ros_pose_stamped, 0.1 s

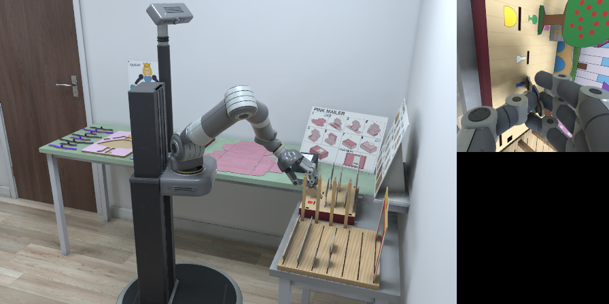R 579 57 101, 72 -19 -67, 65 -15 74, 0, tips 0 -6 174, 30 11 178, 0 15 179, -30 0 171. Base. Camera 380 -1638 858, -9 93 -35, 100 9 0
pose: {position: {x: 0.5788, y: 0.0571, z: 0.1014}, orientation: {x: 0.718, y: 0.564, z: 0.246, w: 0.325}}
gripper: {position: 0.0000}
thumb: {thumb_x: 0.0000, thumb_y: -0.0055, thumb_z: 0.1741}
index: {index_x: 0.0303, index_y: 0.0109, index_z: 0.1782}
middle: {middle_x: 0.0000, middle_y: 0.0149, middle_z: 0.1790}
ring: {ring_x: -0.0303, ring_y: 0.0000, ring_z: 0.1706}
base: {forward: 0.0000, left: 0.0000, turn_left: 0.000}

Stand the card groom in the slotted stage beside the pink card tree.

pose: {position: {x: 0.5886, y: 0.0537, z: 0.1063}, orientation: {x: 0.739, y: 0.580, z: 0.208, w: 0.274}}
gripper: {position: 0.0003}
thumb: {thumb_x: 0.0000, thumb_y: 0.0043, thumb_z: 0.1696}
index: {index_x: 0.0303, index_y: 0.0112, index_z: 0.1779}
middle: {middle_x: 0.0000, middle_y: 0.0012, middle_z: 0.1736}
ring: {ring_x: -0.0303, ring_y: -0.0002, ring_z: 0.1704}
